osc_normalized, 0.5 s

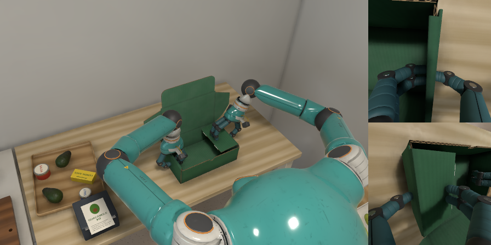R 514 -173 73, -2 46 -89, -1 89 46, 61, tips 0 -40 137, 12 38 139, -12 39 139. L 510 57 30, 0 -1 -100, -2 100 -1, 4, tips 0 11 129, 12 -10 130, -12 -10 130. Base. Camera -254 446 1028, 64 -37 -67, -48 -88 3

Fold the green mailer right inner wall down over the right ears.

[-0.002, 0.011, -0.061, -0.232, -0.008, -0.002, 0.11, 0.000, 0.000, 0.000, 0.000, -0.047, -0.053, 0.000, 0.000, 0.000, 0.000, 0.000, 0.000, 0.000, 0.000, 0.000, 0.89, 0.000, 0.119, 0.071, 0.000, -0.099, 0.053, 0.000, -0.090, 0.053, 0.000, 0.000, 0.000]
